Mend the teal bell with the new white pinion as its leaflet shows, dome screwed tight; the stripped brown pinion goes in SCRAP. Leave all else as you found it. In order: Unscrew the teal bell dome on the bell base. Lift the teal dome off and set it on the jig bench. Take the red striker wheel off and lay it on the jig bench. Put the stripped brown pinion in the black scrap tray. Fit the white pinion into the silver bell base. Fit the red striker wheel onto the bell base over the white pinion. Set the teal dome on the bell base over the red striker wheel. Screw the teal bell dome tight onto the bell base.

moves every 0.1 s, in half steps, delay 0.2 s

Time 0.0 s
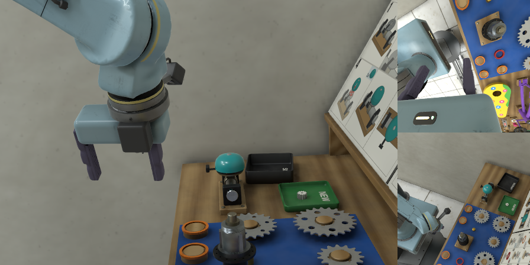C517 R485562404504595531598501482072e411476397

hold
R505502509498514505500
R510504524497534511500
R519508546494546514500
R527508569492548515500
R532508587491546514500
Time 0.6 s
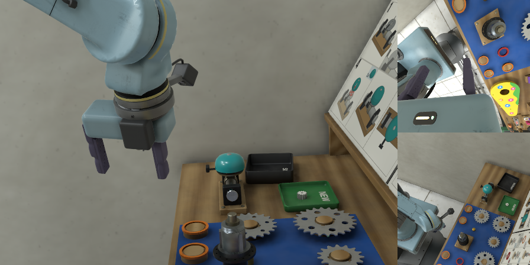C517 R487562408504596528594506466072e412476397

R532508592490544512500
R532508594489540510500
R533508598490538507500
R533508598490538507500
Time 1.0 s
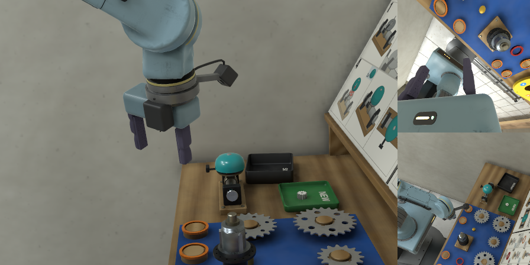C517 R494564426502598520576511436072e420477399

R533508598490538507500
R531508590491534505500
R521506570493528504500
R516504557495524503500
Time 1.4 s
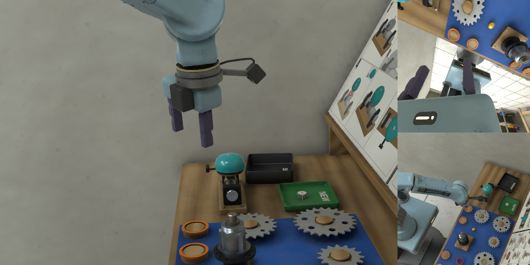C517 R502566447501599512554510416072e435480405

R518506552495522503500e526514541
R514506545496520502500e510512551
R508506534497516499500e494510555
R507504526497514499500e488510556
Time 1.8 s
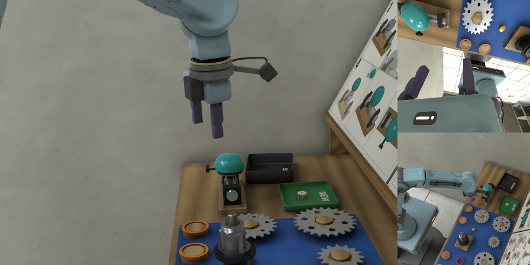C517 R506567460500600507537507407072e443483413

R507504526496512502500e490512555
R508504528496512502500e492514554
R508504528497514499500e490516555
R508504528497514499500e489518553
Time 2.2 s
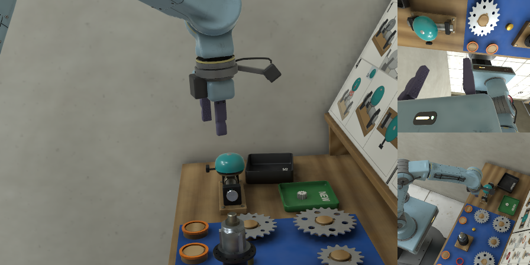C517 R508568466500600505527505404072e442486425

R508508528496518502500e488522560
R505512527496524502500e481528573
R502512526496528500500e474534581
R502512526496528500500e472540582
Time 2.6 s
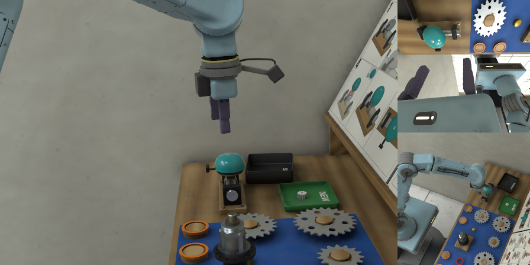C517 R510570472500600502514502401072e440490437

R503514519496520500500e480534562
R502516508e490522537
R500510500e496510513
Re499502503
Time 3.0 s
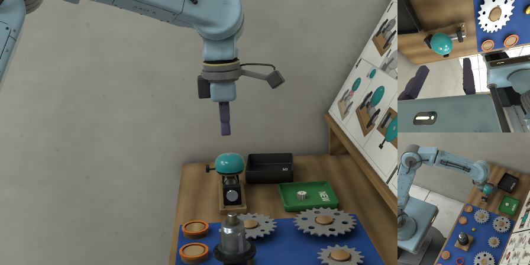C517 R510572477500600499497499400072e435498454

hold
hold
hold
R502516508e498514519
R502530517e497528538
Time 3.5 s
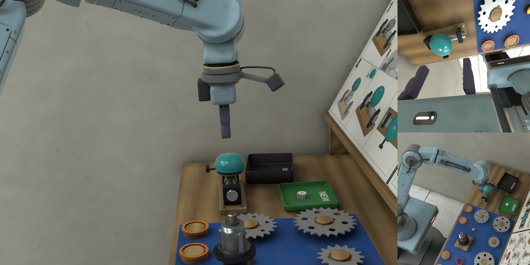C517 R510573477500600499497499400072e435499455

R502540526500500500500e496536545
R502542526e499540546
R503546523e498542544
R502548517e497542542
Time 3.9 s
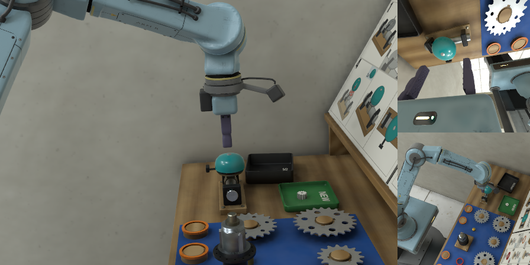C517 R511580481500600500497500400072e434504462

R502544508e495540539
R500538504e493536535
R500526504e494530528
R500516504e496520518
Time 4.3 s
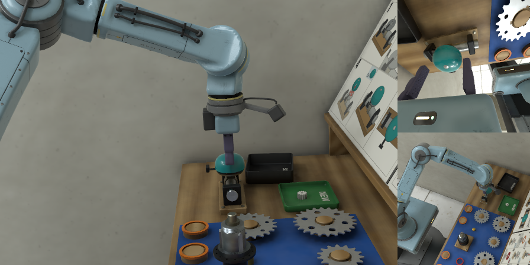C517 R511589484500600500497500400072e434513471

Re497510508
hold
hold
hold
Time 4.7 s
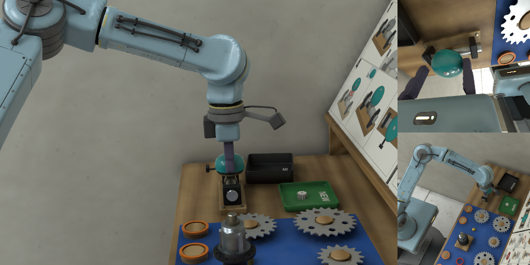C517 R511592485500600500497500400072e433517475

R500500500500500500460
R500500500502500499460
R500500500502500499460
R500500500500500500460
R500500500500500500490
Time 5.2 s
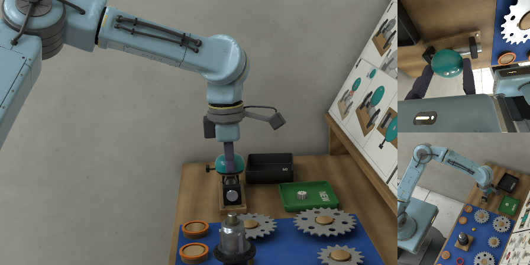C517 R511592485500600500498500400057e433517475

R499500498500500500490
R499500498498500501490
hold
hold
hold
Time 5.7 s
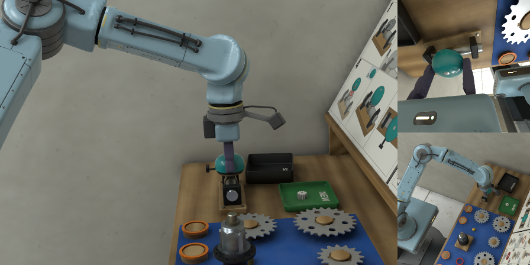C517 R511592485500600500497500400056e433517475

hold
R504500500500480500500
R512500501500456500500
R518500504500422500500
R523502510500396500500
R523502515500384500500
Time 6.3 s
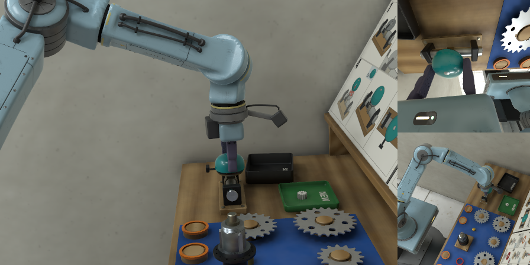C517 R513592485500600500520500402056e435516474

R520502521500384500500
R516502526500382500500
R508500528502382499500
R502500530502382499500
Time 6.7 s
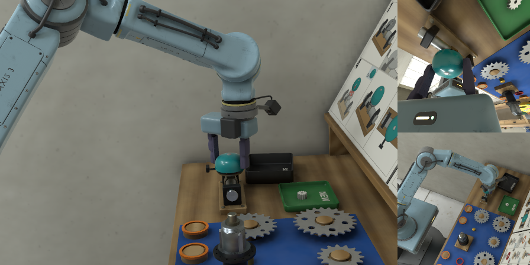C517 R518592488499600500587500452056e444512466

R495500530502384499500
R490500528502384499500
R483500524502384499500
R479500520502384499500
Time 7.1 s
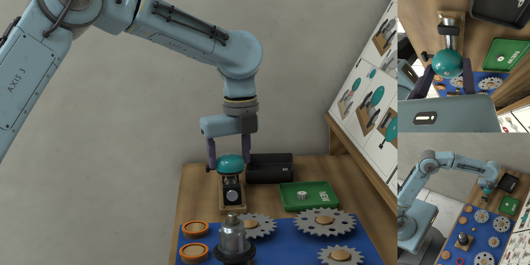C517 R518592494500600500593501537056e451510460

R474500516502384499500
R472500510502384499500
R471500504503384501500e502482474
R470500498503384501500
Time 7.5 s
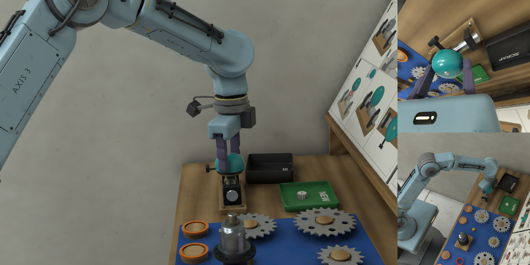C517 R514592498500600499529501596056e454507456

R470500491503384501500
R475500486503386501500
R477500481501384502500
R481500476501384502500
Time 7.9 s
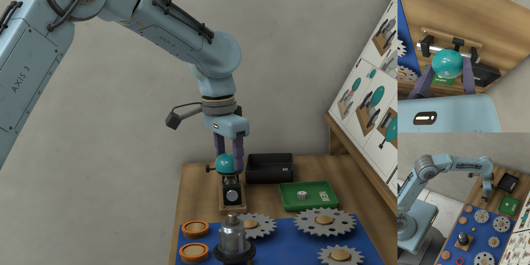C517 R508592498501600499444501583056e455503449

R487500475501388502500
R493500474501392502500
R498500474501394502500
R502500474500394500500
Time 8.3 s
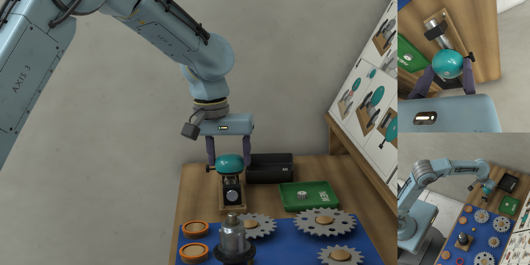C517 R505592493501600500401501512056e458500441

R509500478498394501500
R512500480498396501500
R516500483500398500500
R519500488500398500500
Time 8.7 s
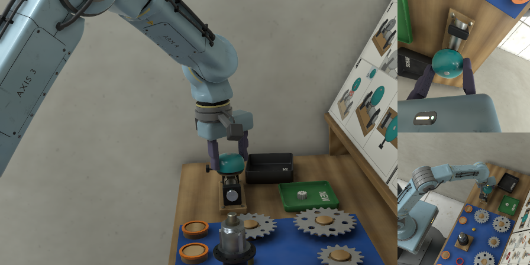C517 R506592487501600500423500437056e463499432

R520500492500398500500
R521500498501402502500
R518500500501420502500e522514491
R513500503500442500500e514510497
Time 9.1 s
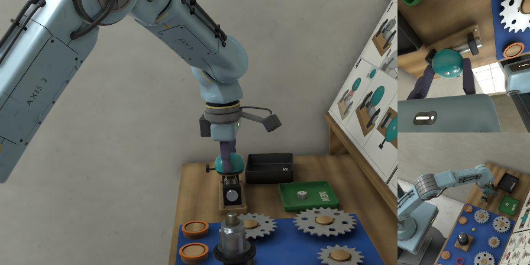C517 R511592485501600500489500401056e469501426

R505500502500468500500
hold
hold
R498500501500500500513
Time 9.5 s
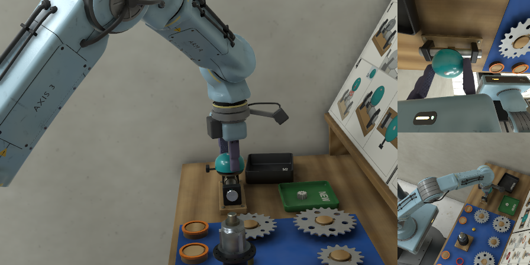C517 R513592485500600500525500403056e473504425

hold
hold
hold
hold
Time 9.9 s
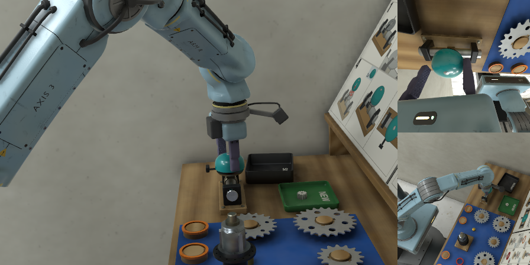C517 R513592485501600500526500403069e473504425

R501502497
R501502493501506502500
R495502491501528502500
R487500493500556500500
R478500500500580500500
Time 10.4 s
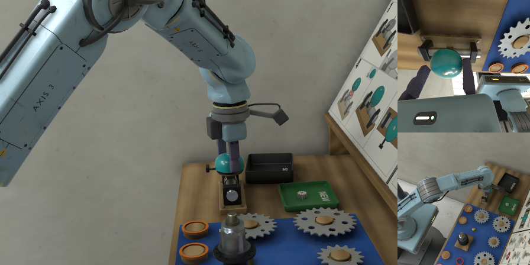C517 R513593484500600500522500402069e473504424

R473500505498594501500
R473500509498600501500
R473500514500602500500
R477500516500602500500
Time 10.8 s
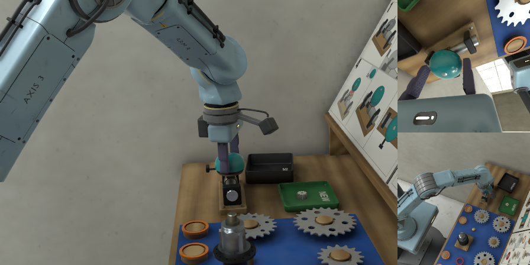C517 R508593484500600500461500408069e468501427

R481498521500604500500
R485500528500606500500
R491500530500606500500
R498500530498606501500
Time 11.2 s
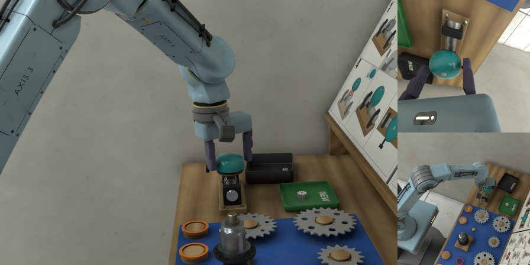C517 R504592488500600500407500462069e462498433

R505500531498608501500
R509500531500610500500
R516500528500612500500
R523500522500616500500
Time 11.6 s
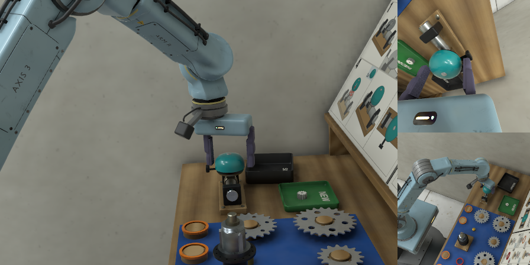C517 R504593495500600500409500542069e457500441

R528502519498618501500e486522543
R529500512501616502500e489522539
R532500506500614500500
R534500496500616500500
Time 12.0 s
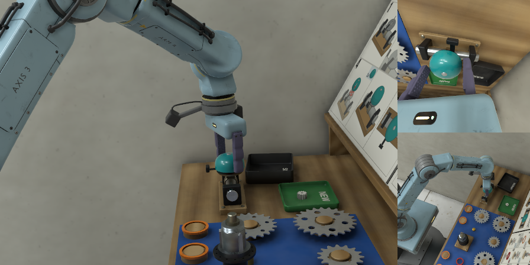C517 R509592500500600500474500596069e455504450

R531500491500616500500
R529500483500616500500
R525500478501616502500
R519502472501616502500
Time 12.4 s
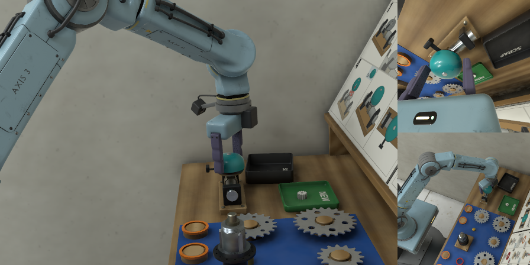C517 R516592499500600500558500581069e453508457

R513502469498616501500
R504500469498616501500
R499500467500618500500
R492500466500618500500
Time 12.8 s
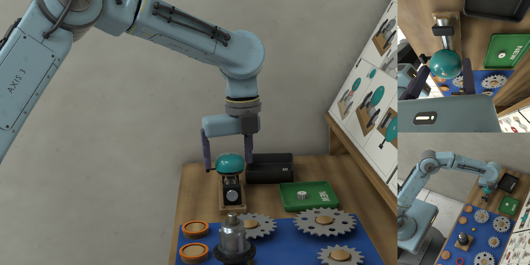C517 R520592492500600500600500507069e451511461

R484500470500616500500e459510530
R478500475500616500500
R477500485500602500500
R479500495498578501500
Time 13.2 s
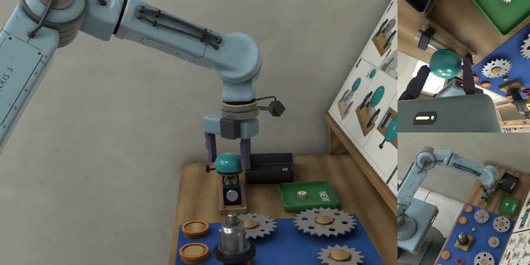C517 R517592486500600500568500427069e444512466

R487500500498546501500
R494502501500518500500
hold
hold
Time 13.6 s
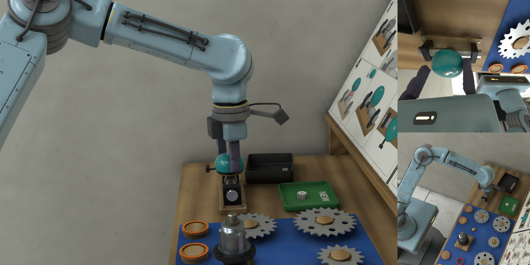C517 R513592485500600500525500403069e437515472

R500500500500498500460
R500498500500498500460
R500500500500500500460
R500500500500500500460
R502500499500500500490
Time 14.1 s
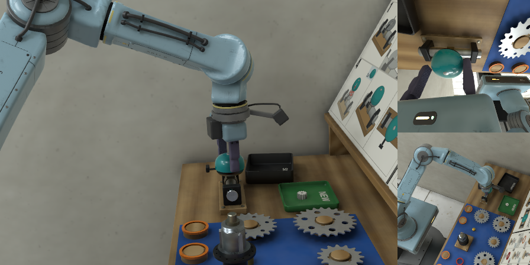C517 R513592485500600500525500403062e436515472

R502500499500500500490
R502500499500498500490
R507500501500476500500
R512498505500448500500
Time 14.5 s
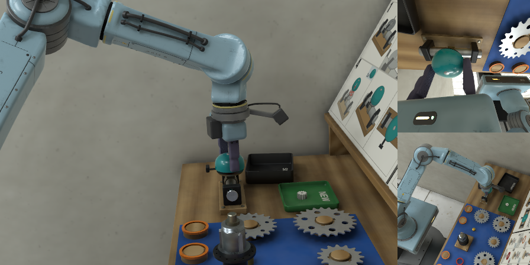C517 R513592485500600500525500403056e437515472

R517498511500418500500
R521498519500396500500
R519498524500384500500
R512498528502384499500
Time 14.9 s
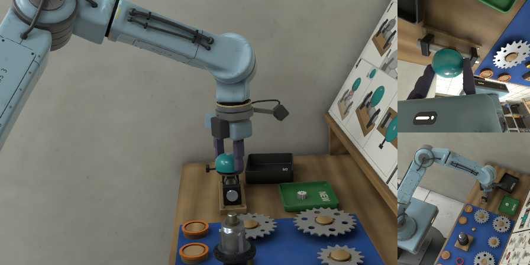C517 R515592486500600500558500419056e441513469

R507498530502384499500
R499498532502382499500
R493498530502384499500
R485498528502384499500
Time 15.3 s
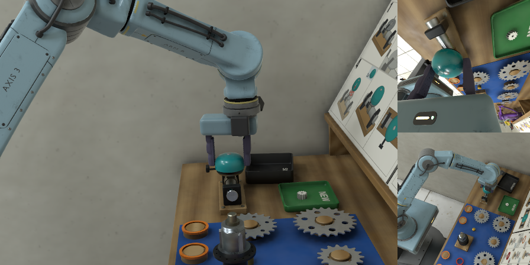C517 R518592491500600499600500493056e449511462

R480498526502384499500
R476498519503384501500
R472498515503382501500
R469498509503384501500
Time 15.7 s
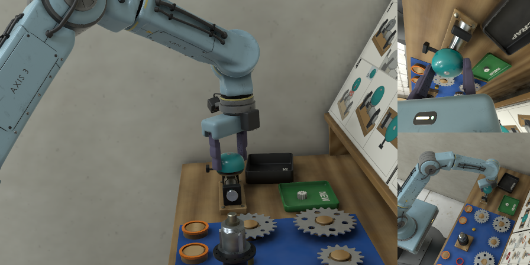C517 R516592497500600499569501573056e453509458

R470498502503384501500
R469498496503384501500
R472498490503384501500e504480469
R474498484501384502500
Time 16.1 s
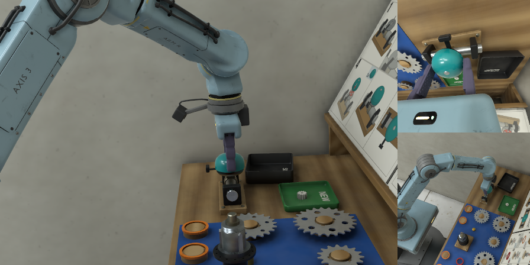C517 R511592499500600499487501599056e455505451

R478498480501384502500
R485498476501388502500
R491498473501390502500
R495498473500392500500
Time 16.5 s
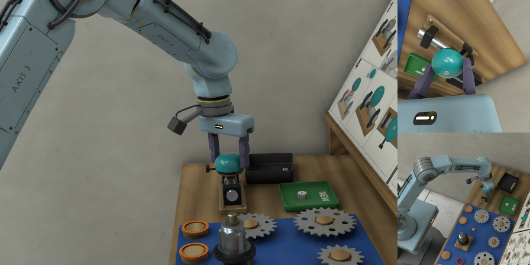C517 R506592496500600500415501553056e456501444

R502498474500394500500
R508498476500394500500
R513498477500394500500
R517498480500396500500
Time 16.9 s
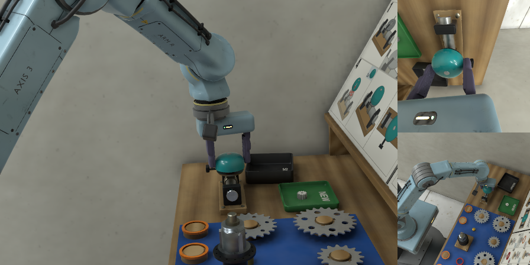C517 R505592490500600500404500474056e461499436

R519498485500398500500
R521498489500400500500
R524498494500400500500
R524498499500408500500
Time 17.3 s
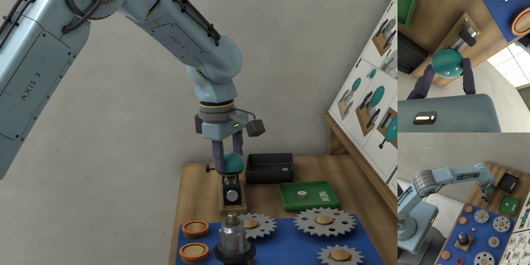C517 R508592486500600500451500413056e467500429

R520498503500422500500
R513498503500452500500
R505498502500482500500
hold
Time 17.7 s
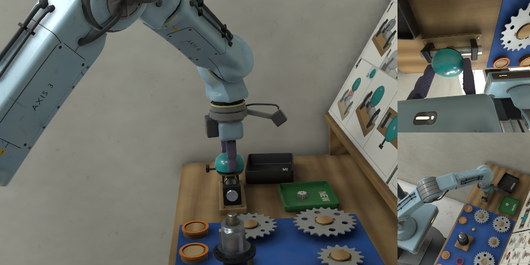C517 R513592485500600500518500402056e473504424

hold
R501498502502500499513
hold
hold
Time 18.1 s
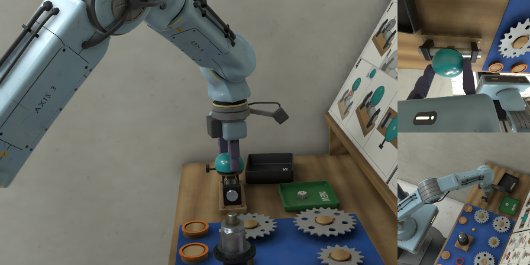C517 R513592485500600500526500403056e474504424

hold
R500502500
R500502496
R498500492498510501500
R492500493498536501500
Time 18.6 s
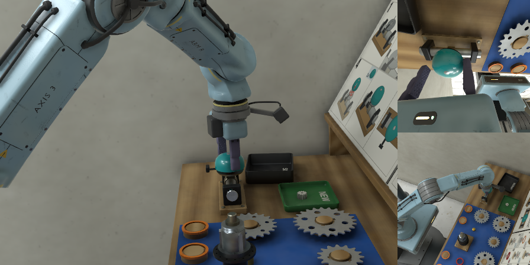C517 R514592485500600500526500403069e474504424

R483500498500562500500
R477500499500584500500
R472500503500598500500
R472500510500602500500e461482529
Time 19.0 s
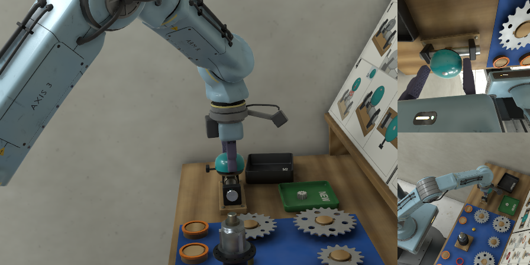C517 R512592484500600500501500400069e471502424

R474500516500602500500
R479500520500602500500
R483500524498604501500
R488498529498606501500
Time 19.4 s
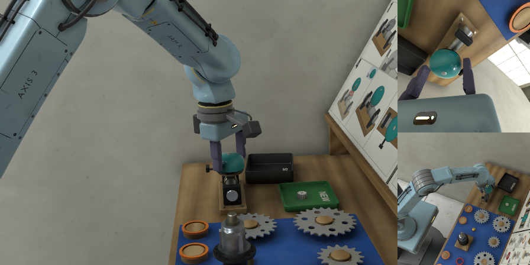C517 R506592486500600500432500427069e464499430

R493500530500606500500
R499500530500606500500
R504500529498608501500
R511500530498612501500
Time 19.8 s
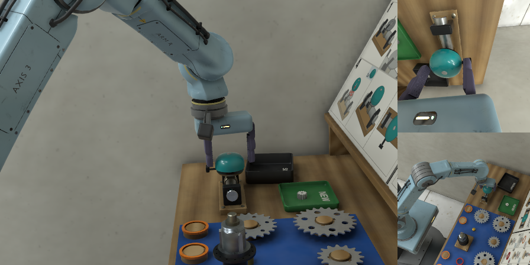C517 R503592492500600500400500497069e459499438

R518500527500614500500
R523500522499614498500
R529500517498616501500
R531500511500616500500
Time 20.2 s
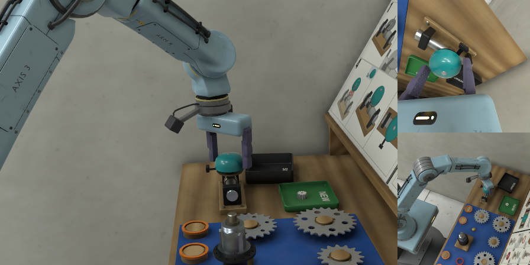C517 R506592498500600500431500573069e456502446

R535500502500616500500
R531500495500616500500
R532502488500618500500e491520530
R527500482500618500500e488518529
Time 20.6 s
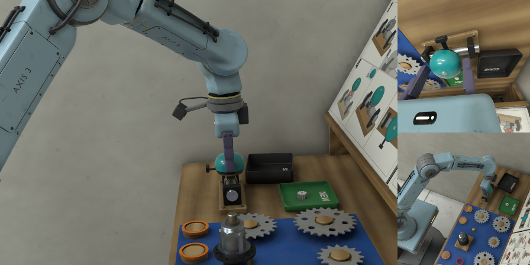C517 R512592500500600500512500599069e454506454

R522500477500616500500
R519500472500616500500
R510502468500616500500
R503500467500618500500
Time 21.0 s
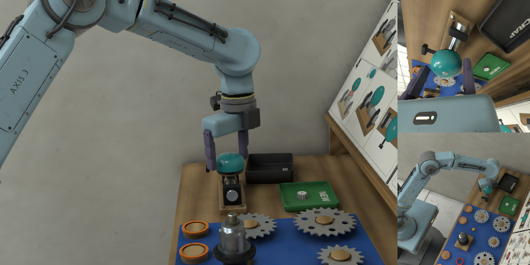C517 R518592496500600500585500553069e452510459

R497500468500616500500
R490502467501616502500
R483500471500616500500
R478498480498610501500
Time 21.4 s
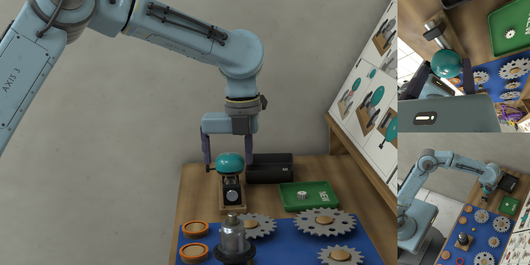C517 R519592489500600500595500467069e447511464

R477500490500592500500
R482502496500570500500e467516528
R488500499500538500500
hold
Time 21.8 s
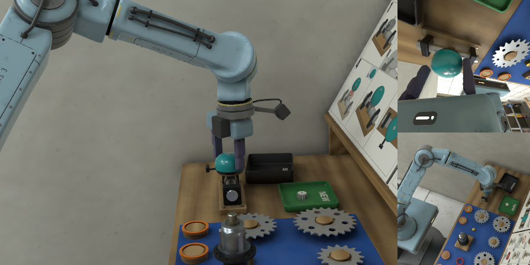C517 R515592485500600500541500409069e439513469

hold
hold
R500500500500500500460
R500500500500500500460
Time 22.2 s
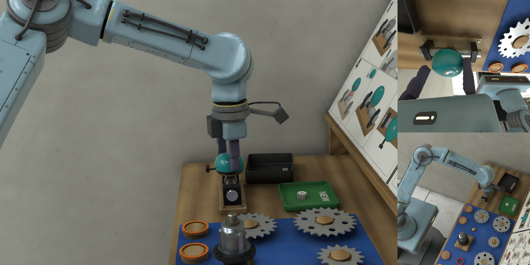C517 R513592485500600500525500403069e437514472

R500500500500500500460
R500500500500500500460
R500500500500500500490
R500500500500500500490
